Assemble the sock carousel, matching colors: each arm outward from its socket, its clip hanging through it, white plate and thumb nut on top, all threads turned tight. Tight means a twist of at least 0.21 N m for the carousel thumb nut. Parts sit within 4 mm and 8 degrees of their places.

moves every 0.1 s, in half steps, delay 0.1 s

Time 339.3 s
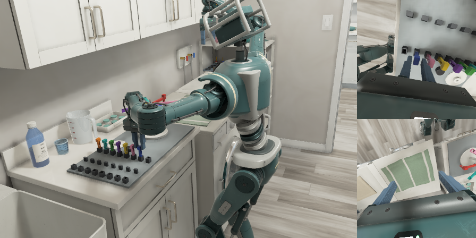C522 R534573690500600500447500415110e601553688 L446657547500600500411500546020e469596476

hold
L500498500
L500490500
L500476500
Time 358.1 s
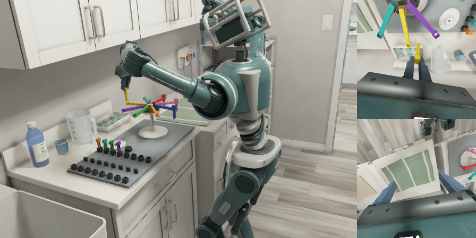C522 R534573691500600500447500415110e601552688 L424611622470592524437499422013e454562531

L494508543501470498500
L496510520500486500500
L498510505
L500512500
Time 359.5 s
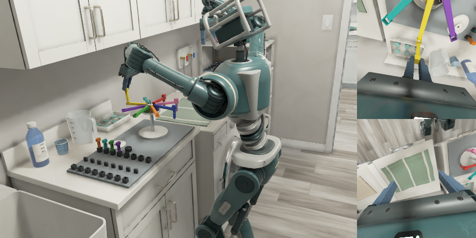C522 R534573690500600500447500415110e601553688 L422615630466592517454500411013e456562547

L502520501
L500516500
L498508499
L500504500
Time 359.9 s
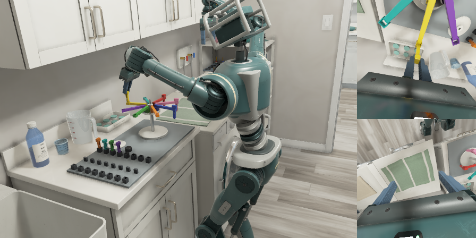C522 R534573690500600500447500415110e601553688 L422619630466592517455500411013e455563547

hold
L500500500
hold
L500500500
L500504500
L500512500
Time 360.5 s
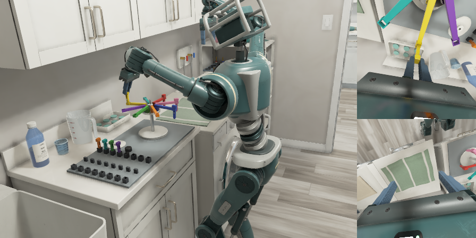C522 R534573690500600500447500415110e601553688 L422620630466592517455500411013e455563547

L501526498
L501538498
L501542498
L502536501
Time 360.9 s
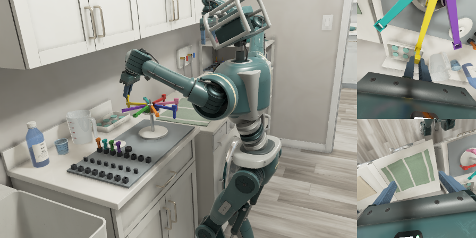C522 R534573690500600500447500415110e601553688 L423625630466592517455500411013e454565547

L500524500
L500512500500500500513
hold
L500502500
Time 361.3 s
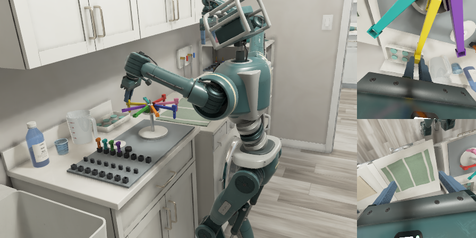C522 R534573690500600500447500415110e601553688 L423630630466592517455500411015e453567547

hold
L500498500
L500486500e504488500
L501474498e505486498
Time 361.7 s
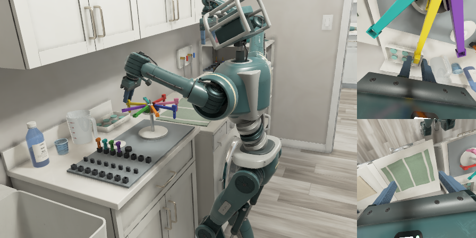C522 R534573690500600500447500415110e601553688 L423630630466592517455500411026e453567547

L500470491500506500500e504488486
L499476478500514500500e498494469
L497484453500532500500e489500430
L495494426502550501500e484514392
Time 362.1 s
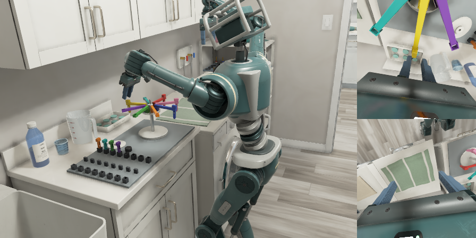C522 R534573691500600500447500415110e601553688 L423625627467592519448499415026e454565544

L493500396504568502500e486534358
L492502379502580501500e498546344
L493504370502588501500
L496510369504590502500
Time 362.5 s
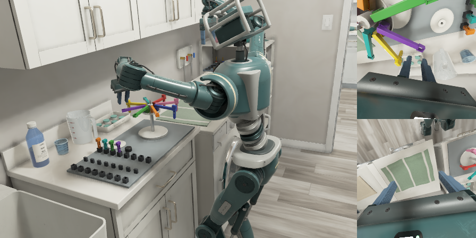C522 R534572690500600500447500415110e601553688 L421624604480592535413500451026e452571516

L496534365502588501500
L494558364502588501500
L495578373502582501500
L496584389502572501500e525540452
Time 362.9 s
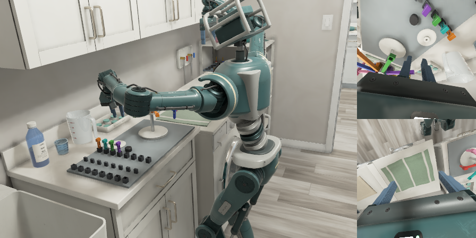C522 R534573690500600500447500415110e601553688 L421633576505591542401500512026e458586492

L498572420500552500500
L498552449500532500500
L500534476500516500500
L500520491
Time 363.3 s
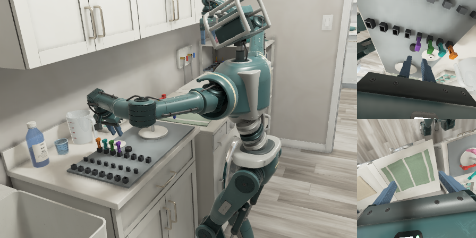C522 R534573691500600500447500415110e601552688 L421647561519590539410500544026e462592484

hold
L499504502
hold
hold
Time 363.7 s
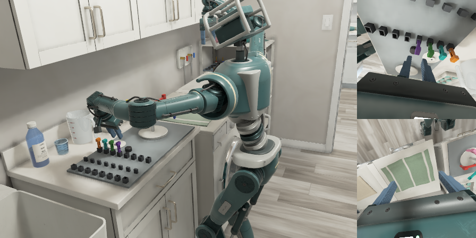C522 R534573691500600500447500415110e601552688 L421648560519590538411500545026e462593484

hold
L500504500500502500500
L499510502
L499524502
L500536500
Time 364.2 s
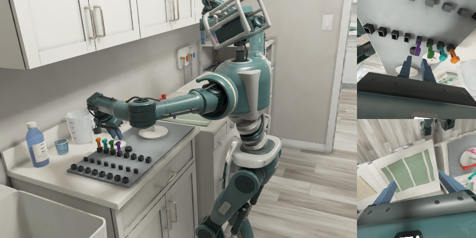C522 R534573690500600500447500415110e601552688 L421650561519590538411500546026e461593485

L500532500
L500522500500500500474
hold
L498504499
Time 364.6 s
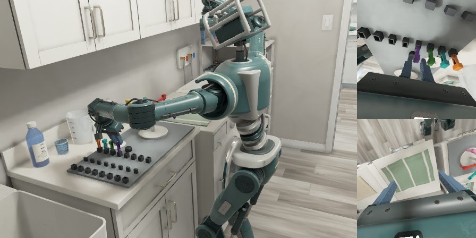C522 R534573690500600500447500415110e601552688 L421656561520590538411500546017e461595485

L498500499
L500498500
L500488500
L500472500
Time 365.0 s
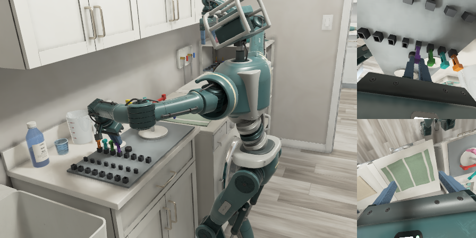C522 R534573690500600500447500415110e601552688 L421656561520590538411500546013e461595485

L501440503500498500500
L500410504500492500500
L500390515500478500500e505472498
L500384530498460499500e503464503
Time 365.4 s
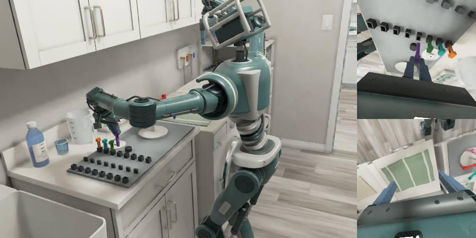C522 R534573690500600500447500415110e601552688 L420641561517590539409500542013e462593484

L500382546498440499500e500460509
L498388554498422499500
L498410560498412499500
L498438560498408499500
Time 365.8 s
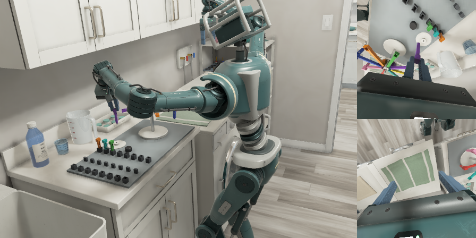C522 R534573690500600500447500415110e601553688 L420617571498591542400500496013e462585486

L498470560499408497500
L498490560501406498500e486448553
L498500558501406498500e486442566
L499500556501406498500e486442581
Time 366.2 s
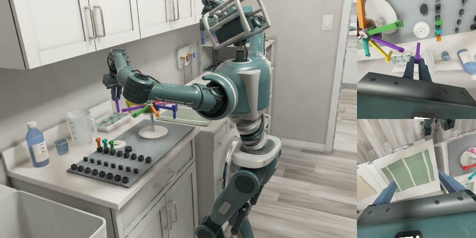C522 R534572690500600500447500415110e601552688 L419611584473591530424500434013e459575495

L501502553499406497500e486446597
L503502554499408497500e492448608
L503502552501410498500e497456612
L505500548501416498500e503466608
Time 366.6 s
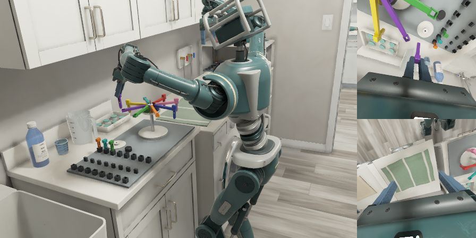C522 R534573690500600500447500415110e601552688 L420611596461592507482499402013e456563515

L505500539501430498500
L505502528501448498500
L504504517502470501500
L501508507502488501500
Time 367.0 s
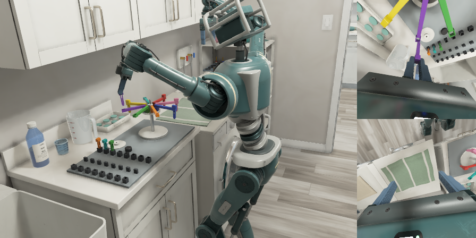C522 R534573691500600500447500415110e601552688 L420612603463592489527500404013e456558534

L500510500500496500500
L500512500
L500508500
L500504500
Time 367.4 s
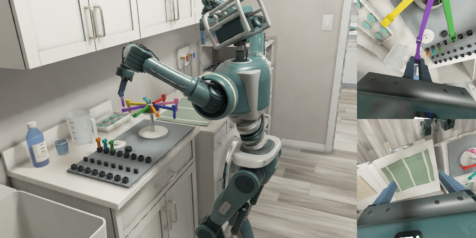C522 R534573690500600500447500415110e601552688 L421614604463592488530500405013e456559536

hold
hold
L498504499
L496506498499500497500
L496512498
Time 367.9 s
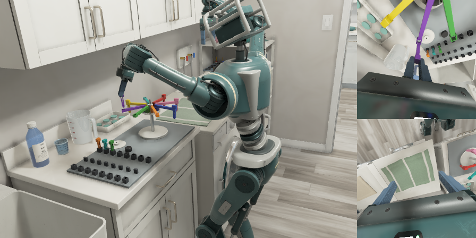C522 R534573691500600500447500415110e601552688 L420614604463592488530500405013e456559536

L498518499
L498524499
L500522500
L502516501
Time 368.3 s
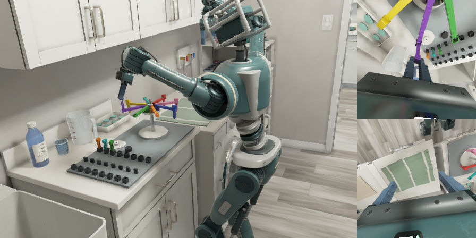C522 R534573690500600500447500415110e601552688 L420618603464592488530499405013e455561536

L500508500
L500504500
hold
hold
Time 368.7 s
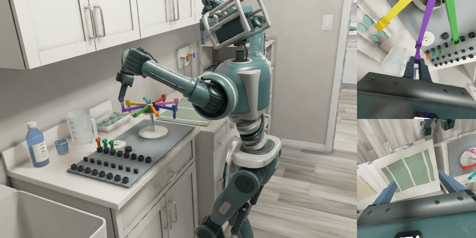C522 R534573690500600500447500415110e601552688 L420620603464592488530499405013e454562536

hold
L500504500
L500512500
L500526500e498504504
L502536501
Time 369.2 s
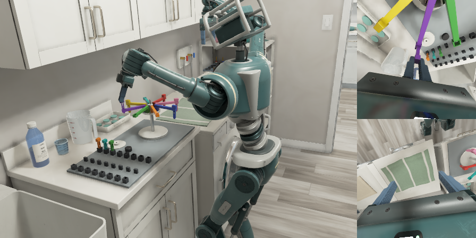C522 R534573690500600500447500415110e601552688 L420622603464592488530499405013e454562536

L502540501
L502538501
L502524501
L500512500500500500513
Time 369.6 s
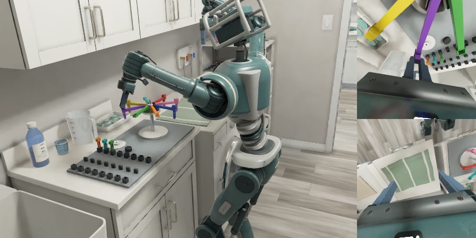C522 R534573690500600500447500415110e601552688 L420630604464592488530499405013e453565537

hold
hold
hold
L500496500
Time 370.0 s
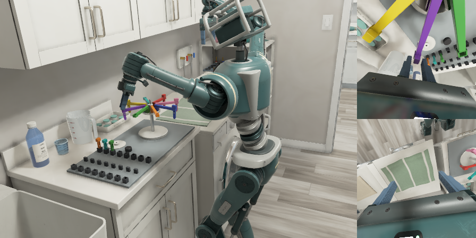C522 R534573690500600500447500415110e601552688 L420631603464592488530499405026e453565537

L500486500
L500474500500502500500
L499470497501508498500
L499476493501516498500
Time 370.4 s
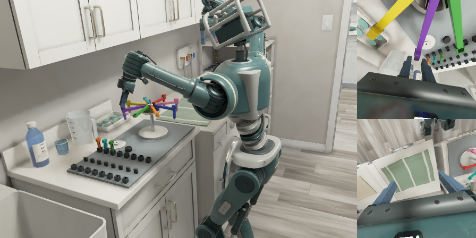C522 R534573691500600500447500415110e601552688 L420627604464592488529499404026e453564537

L495488482501534494500e501498459
L492496473501554492500
L490500463500572489500
L489502456497584486500
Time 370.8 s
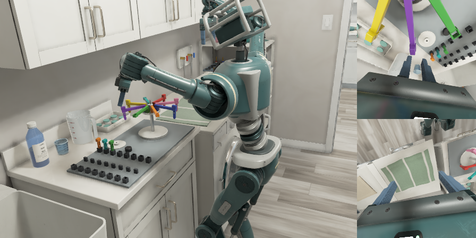C522 R534573691500600500447500415110e601553688 L419625599466594499499499400026e453564528

L489502451496590485500e499534423
L490500452493592486500e502530435
L491500450492594488500e503528449
L490502448490594489500e502526461
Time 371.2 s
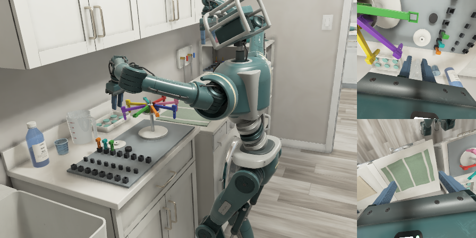C522 R534572690500600500447500415110e601553688 L417625589482597513439499421026e453571512

L489504445488594493500e501522472
L487510444485594495500e499522482
L487532444484594497500e497524486
L487554444486592498500e497526486
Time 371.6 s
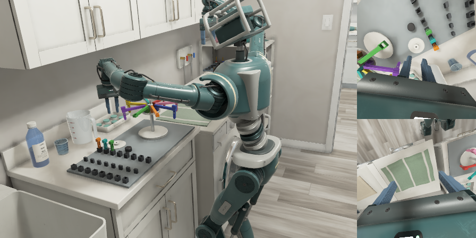C522 R534573690500600500447500415110e601552688 L415627577497599511403499477026e453577505

L487576446487584501500e498530484
L486586452488574503500e497532486
L491574466489556504500
L494554478494538504500
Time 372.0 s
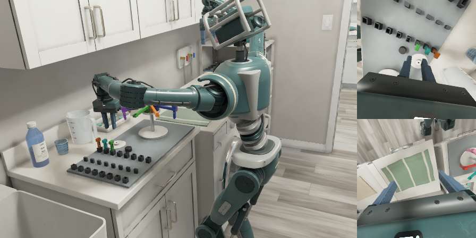C522 R534572690500600500447500415110e601553688 L413642567501600502406500534026e453583502

L498534490497520501500
L499520497
L498508499
L500504500
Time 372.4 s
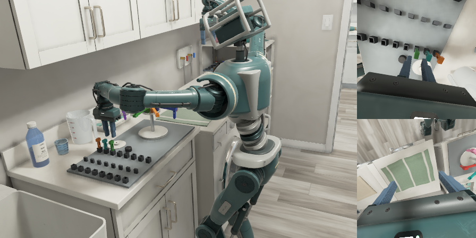C522 R534573690500600500447500415110e601552688 L412649565500600500411500546026e452586501

L500502500
hold
hold
L500504500
L500510500
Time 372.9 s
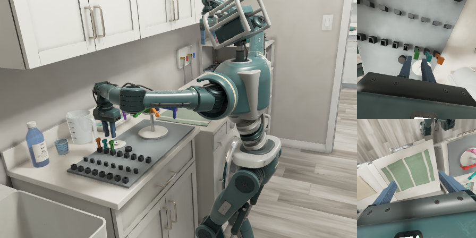C522 R534573690500600500447500415110e601552688 L412649564500600500411500545026e452586501

L501524498
L500536500
L500532500
L500520500500500500474
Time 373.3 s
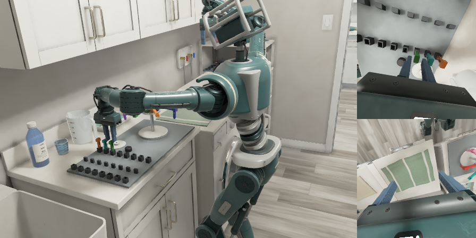C522 R534573690500600500447500415110e601552688 L412655564501600500411500545026e452588501

L500508500
L500504500
hold
L500500500
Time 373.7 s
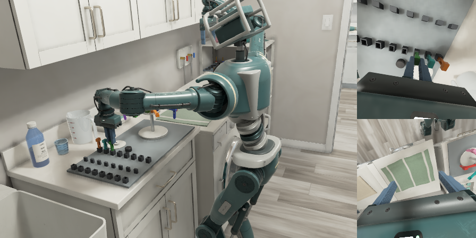C522 R534573690500600500447500415110e601552688 L412657564500600500411500545013e452589501

L500490500
L500472500
L503436499499498502500e506474496
L505404498499492502500e509466495
L512384497500478500500e512462492
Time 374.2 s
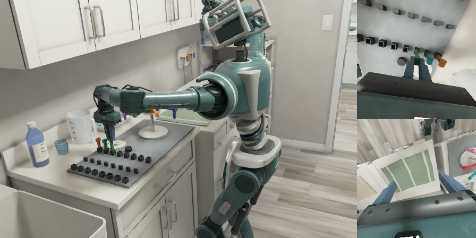C522 R534573690500600500447500415110e601552688 L412650564500600500411500545013e452587501

L522380494501460498500e514460493
L531380494498438499500e516456494
L537388496498422499500e514458497
L539414502498412499500e513464501
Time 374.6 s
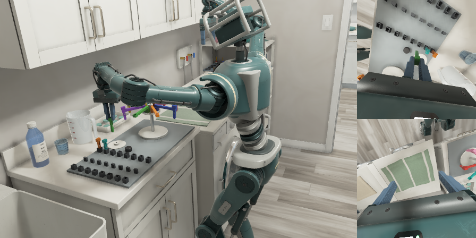C522 R534573690500600500447500415110e601553688 L416625563500600500402500518013e455578499

L536448507498406499500e509474504
L532478512497404497500e506480507
L528494517499404497500e503482508
L525500522499404497500
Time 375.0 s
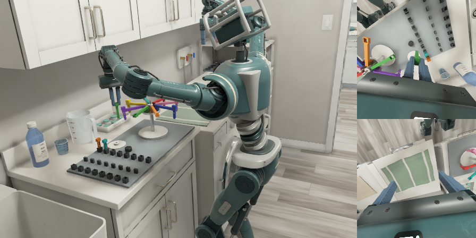C522 R534573691500600500447500415110e601553688 L424612565500600499411500454013e458572500

L524500526499404497500
L522500529501406498500
L519500530501404498500e502480516
L519500532501404498500e503476519
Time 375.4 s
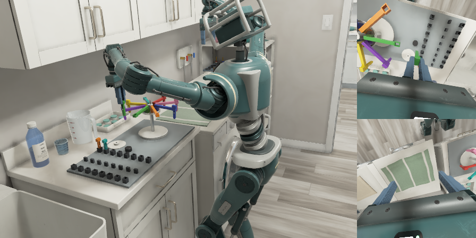C522 R534573691500600500447500415110e601553688 L429612570502600499461500408013e457569502

L519500532499404497500e503478519
L520502533499404497500e503482519
L519500530501406498500e505480518
L520500529501408498500e507478514
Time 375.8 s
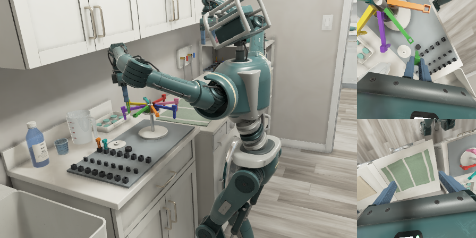C522 R534573691500600500447500415110e601552688 L433612577503600501530500404013e458565506

L519500526501410498500
L517500521500424500500
L513500515500444500500
L509502508500466500500
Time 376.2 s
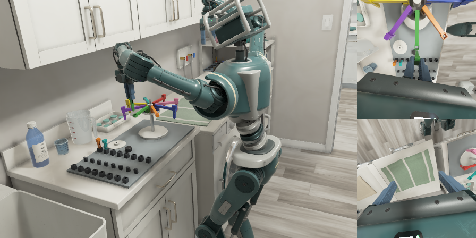C522 R534573690500600500447500415110e601552688 L437612582502600503580500440013e459560509

L505508504501484498500
L502512501500494500500
L500514500500498500500
hold
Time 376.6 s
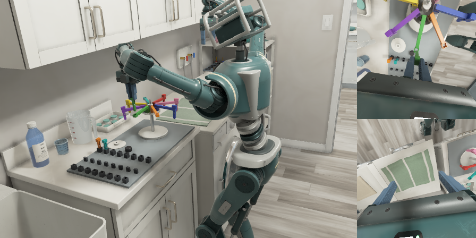C522 R534573690500600500447500415110e601552688 L438614584502600503589500454013e459560510

L498504499
hold
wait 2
L501502498
L499504497502500501500
